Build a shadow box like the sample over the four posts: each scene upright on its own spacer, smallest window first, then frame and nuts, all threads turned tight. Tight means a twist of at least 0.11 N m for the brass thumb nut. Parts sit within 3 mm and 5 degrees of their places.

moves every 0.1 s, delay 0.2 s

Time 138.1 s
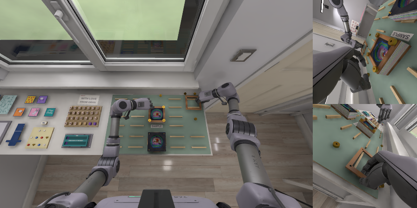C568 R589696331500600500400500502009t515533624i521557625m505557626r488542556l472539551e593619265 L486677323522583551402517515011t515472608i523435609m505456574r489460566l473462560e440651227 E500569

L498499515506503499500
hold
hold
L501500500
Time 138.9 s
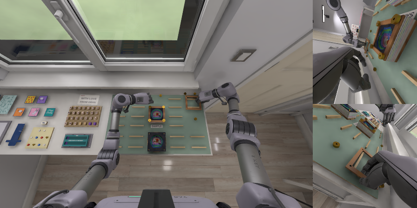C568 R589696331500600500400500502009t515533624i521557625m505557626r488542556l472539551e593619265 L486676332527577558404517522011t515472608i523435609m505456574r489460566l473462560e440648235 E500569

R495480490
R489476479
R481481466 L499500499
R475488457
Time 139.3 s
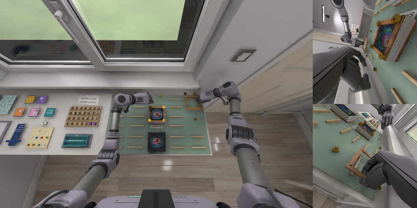C568 R588690329501600501400501502009t515533624i521557625m505557626r488542556l472539551e594623260 L486676332527577558404517522011t515472608i523435609m505456574r489460566l473462560e440648235 E500569

R473493452499499501500
R473494451
R473495452
R472495451500499502500
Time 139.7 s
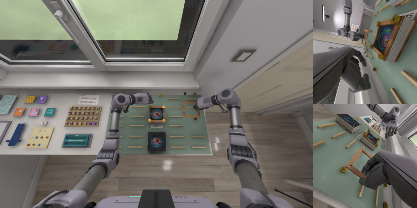C568 R578684311501600500400501501009t515533624i521557625m505557626r488542556l472539551e598635239 L485676332527577558404517522011t515472608i523435609m505456574r489460566l473462560e439648235 E500569

R474495453
R474494453
R473494452499499501500
R472495452
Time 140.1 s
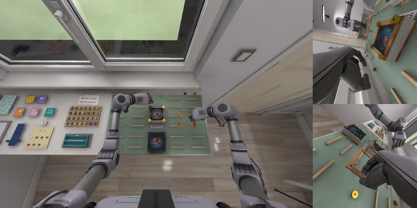C568 R566682291500600501400500500009t515533624i521557625m505557626r488542556l472539551e600639219 L485676332527577558404517522011t515472608i523435609m505456574r489460566l473462560e439648235 E500569

R470496455
R467497459500499501500
R461499467
R455500475
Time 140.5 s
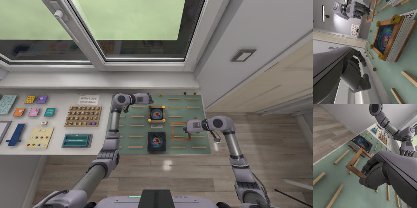C568 R554680271500600501400500499009t515533624i521557625m505557626r488542556l472539551e601640202 L485676332527577558404517522011t515472608i523435609m505456574r489460566l473462560e439648235 E500569

R451502481499499501500
R452503485
R456503488
R462502490
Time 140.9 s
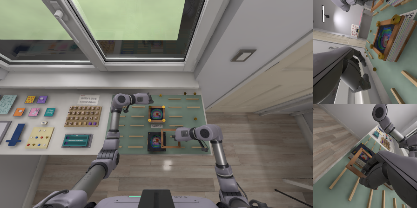C568 R535680261499600501400499497009t515533624i521557625m505557626r488542556l472539551e584646192 L485676332527577558404516522011t515472608i523435609m505456574r489460566l473462560e439648235 E500569

R472501493
R483501495
R493500498
hold
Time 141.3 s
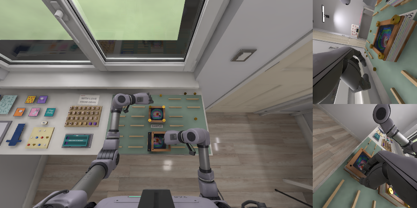C568 R520681257499600500400499497009t515533624i521557625m505557626r488542556l472539551e561650187 L485676332527577558404516522011t515472608i523435609m505456574r489460566l473462560e439648235 E500569

hold
R500500500500500501500
hold
hold
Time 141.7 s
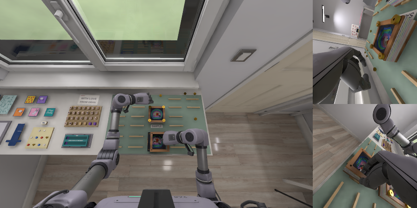C568 R519681257499600500400499497009t515533624i521557625m505557626r488542556l472539551e558650186 L485676332527577558404517522011t515472608i523435609m505456574r489460566l473462560e439648235 E500569

R497503500501500500500
R493505500502500501500
R489506499502500502500
R490505499502500502500
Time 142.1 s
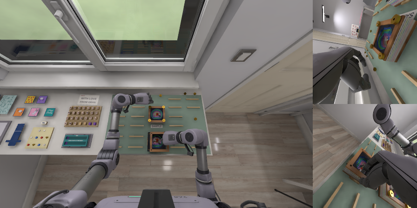C568 R518682257498600501400498497009t515533624i521557625m505557626r488542556l472539551e558650186 L485676332527577558404517522011t515472608i523435609m505456574r489460566l473462560e439648235 E500569

R493503500502500501500
R496503500
R498503500
R499504500
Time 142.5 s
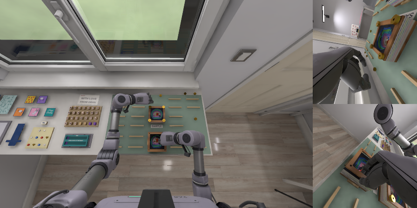C568 R515684257496600504400496497009t515533624i521557625m505557626r488542556l472539551e553649183 L485676332527577558404517522011t515472608i523435609m505456574r489460566l473462560e439648235 E500569

R500505500
R500505500
R500503500
hold
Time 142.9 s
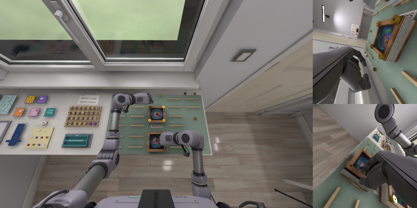C568 R514686257496600504400496497009t515533624i521557625m505557626r488542556l472539551e552649183 L485676332527577558404517522011t515472608i523435609m505456574r489460566l473462560e439648235 E500569

Rm500493497r500501500l500501500
hold
Rt501508498i500496499m500495498
Rt500502500i500499500m500500499r500499502l500499502
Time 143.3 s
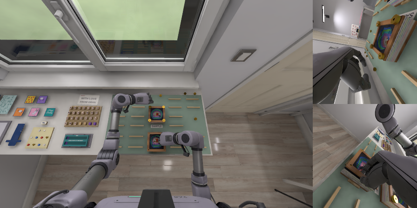C568 R514686257496600504400496497003t515537623i521555625m505555625r488543556l472540551e552649183 L485676332527577558404517522011t515472608i523435609m505456574r489460566l473462560e439648235 E500569

R500499500t500498500i500502500m500504500r500498504l500498503
Rt500497500i500503500m500505500r500498504l500498503
R500499500t500496500i500504500m500505500r500499503l500499503
R500499500t500494500i501506500m500506500r500499503l500499503
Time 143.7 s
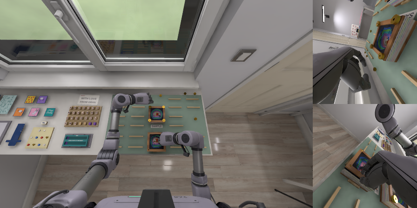C568 R514686257496600504400496497007t515535624i521557625m505557625r488541559l473539553e552649183 L485676332527577558404517522011t515472608i523435609m505456574r489460566l473462560e439648235 E500569

R500497500t500492500i501508500m500507500r500499504l500500504
R501493501r500500504l500500503
R504489505t500497501r500500503l500500502
R514489518l500500501
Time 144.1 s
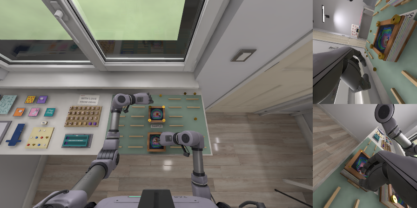C568 R514685257496600504400496497022t515528624i522565625m505565625r489540563l473538557e552649183 L485676332527577558404517522011t515472608i523435609m505456574r489460566l473462560e439648235 E500569

R524491532501500500500r500500501l500500501
R531495540503502500500
R533499542506503501500
R533501541511504501500
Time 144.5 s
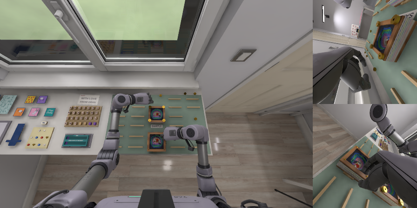C568 R521681266496600505400496497025t515526625i522567625m505567625r489540566l473538559e560651191 L485676332527577558404517522011t515472608i523435609m505456574r489460566l473462560e439648235 E500569

R533501541515506501500
R533501541516507501500
R533501541517507500500
R532501541517506500500
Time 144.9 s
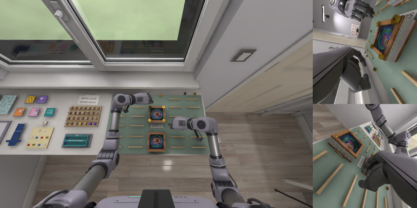C568 R535681284495598521400495504025t515526625i522567625m505567625r489540566l473538559e578649201 L485676332527577558404517522011t515472608i523435609m505456574r489460566l473462560e439648235 E500569

R532502541517506501500
R533502542518507501500
R533502540518507500500
R533502541517507500500
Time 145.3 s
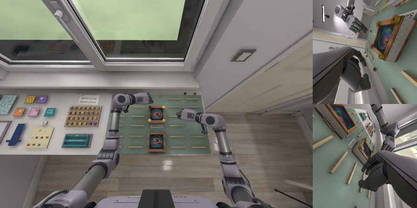C568 R549681303497590543401491511025t515526625i522567625m505567625r489540566l473538559e590645205 L485676332527577558404517522011t515472608i523435609m505456574r489460566l473462560e439648235 E500569

R531502540517507500500
R531503541517507500500
R531503540517507500500
R528503536515506500500
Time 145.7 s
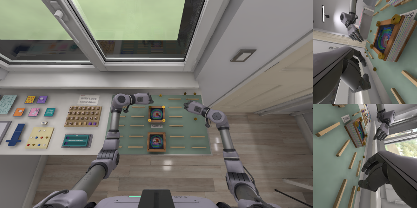C568 R564681321502577564403487519025t515526625i522567625m505567625r489540566l473538559e594643209 L485676332527577558404517522011t515472608i523435609m505456574r489460566l473462560e439648235 E500569

R523503530513505500500
R515502521509504500500
R508502512506503500500
R503502505
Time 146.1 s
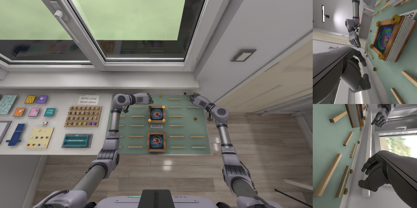C568 R576681336507563577404482523025t515526625i522567625m505567625r489540566l473538559e592644217 L485676332527577558404517522011t515472608i523435609m505456574r489460566l473462560e439648235 E500569

hold
hold
hold
hold
R500500500
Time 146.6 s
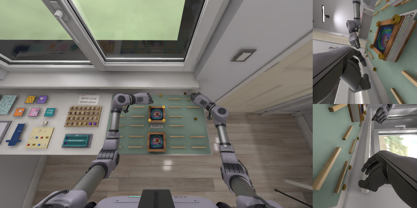C568 R577681338508560579405481524025t515526625i522567625m505567625r489540566l473538559e591644219 L485676332527577558404517522011t515472608i523435609m505456574r489460566l473462560e439648235 E500569

Lt500503504i500496506
Lt499513512i501484514
Lt500527516i503470515
Lt500532510i502470508
Lt501527502i502478500
hold
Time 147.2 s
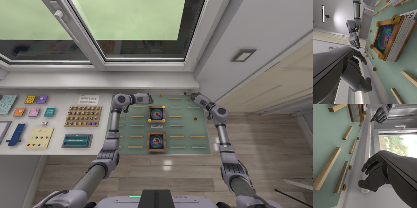C568 R577681338508560579405481524025t515526625i522567625m505567625r489540566l473538559e591644219 L485676332527577558404517522034t514485621i524417624m505456574r489460566l473462560e439648235 E500569

hold
Lt500502500i500499500
hold
hold
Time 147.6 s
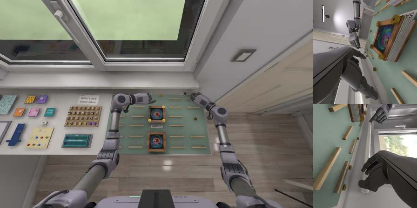C568 R577681338508560579405481524025t515526625i522567625m505567625r489540566l473538559e591644219 L485676332527577558404517522071t515512623i526395624m505456574r489460566l473462560e439648235 E500569

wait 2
Rt500498500i500503501m500499499
Rt500489502i501514503m500488491
Rt500475501i502527502m500479474
Rt500467499i503531499m500479462
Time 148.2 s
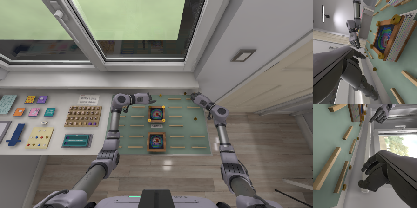C568 R577681338508560579405481524027t515525625i522569626m505566624r489540566l473538559e591644219 L485676332527577558404517522071t515512623i526395625m505456574r489460566l473462560e439648235 E500569

Rt500473497i502523497m500490462
Rm500498480
Rm500499492
Rm500500496
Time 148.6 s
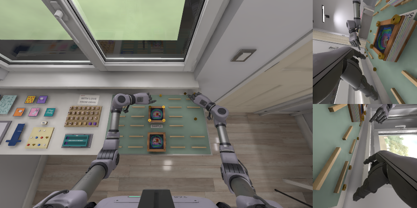C568 R577681338508560579405481524066t515491624i526602625m505543581r489540566l473538559e591644219 L485676332527577558404517522071t515512623i526395625m505456574r489460566l473462560e439648235 E500569

hold
Rt501499500
hold
hold
R502502502500499499500t500502501i500496501 L506502502t500499500i500504501
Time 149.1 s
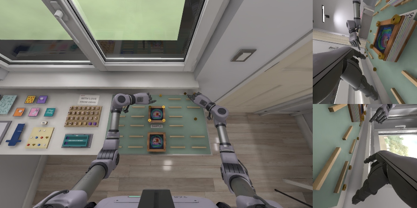C568 R577681338508560579405481524071t515488623i526604625m505543575r489540566l473538559e591644219 L485676332527577558404517522071t515512623i526395625m505456574r489460566l473462560e439648235 E500569

R505505504500498499500t500505501i500493501 L511504505t500496501i499508501
R507506505500498499500t500508501i499491500 L516506507t500492501i499510501
R507506505499498499500t500509501i499490500 L517506508501501501500t500490501i499510500
R507507505499498499500t500510500i499490500 L517506507t500489501i499510500
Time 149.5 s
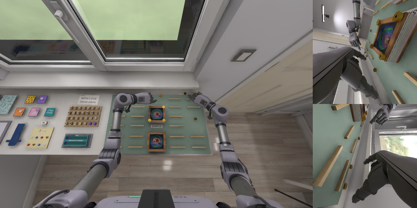C568 R579683339507560580404482522064t515491624i525598626m505543575r489540566l473538559e591644220 L488677333527577558404517522066t515510624i525402626m505456574r489460566l473462560e441648236 E500569

R508507506499498499500t500510500i499490500 L518507508t499490500i499510500
R507507505499498499500t499511500i499490500 L517507508t499489500i499510500
R506507505500498499500t499511500i499490500 L518506508t500489500i499510500
R506508506500498499500t500511500i499489500 L518506507t500489500i499511500
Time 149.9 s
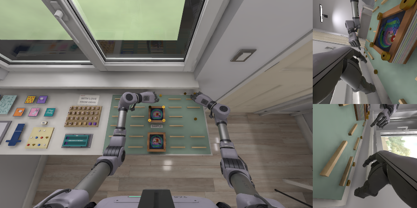C568 R581686341506561579403484520045t515504624i524585626m505543575r489540566l473538559e591643224 L496680337527576559404516523046t515496625i524415626m505456574r489460566l473462560e447647239 E500569

R505509506499498499500t500510500i499489500 L517507507t500490500i499510500
R504508507499498499500t500509500i499495500 L515508507t500491500i500505500
R502508507499498499500t500503500i500499500 L513509507500500501500t500493500i500503500
R501509506499498499500t500501500i499494499m500500499 L510510507t500500499i499506499m500500499r500499499l500500499
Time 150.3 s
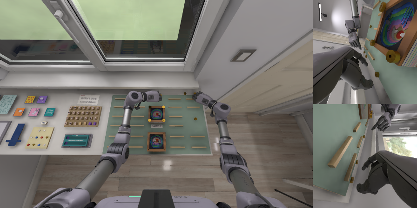C568 R584689344504561579403485517026t515517624i523572626m505543575r489540566l473538559e591642229 L503683340527576559404516523026t515483625i523428626m505456574r489460566l473462560e452645243 E500569

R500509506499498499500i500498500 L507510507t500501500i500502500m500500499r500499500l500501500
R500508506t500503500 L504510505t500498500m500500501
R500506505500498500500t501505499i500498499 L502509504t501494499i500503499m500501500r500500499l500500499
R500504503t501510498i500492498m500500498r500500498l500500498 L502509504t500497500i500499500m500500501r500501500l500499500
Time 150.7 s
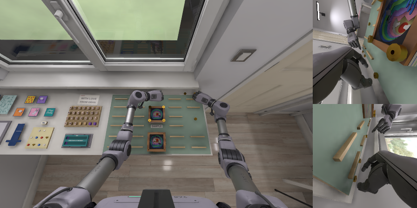C568 R584692347503562578402486514021t515519625i522569625m505543574r489540566l473538559e589641235 L507687343526577558404515523022t515480624i522432626m505456574r489460566l473463559e455643247 E500569

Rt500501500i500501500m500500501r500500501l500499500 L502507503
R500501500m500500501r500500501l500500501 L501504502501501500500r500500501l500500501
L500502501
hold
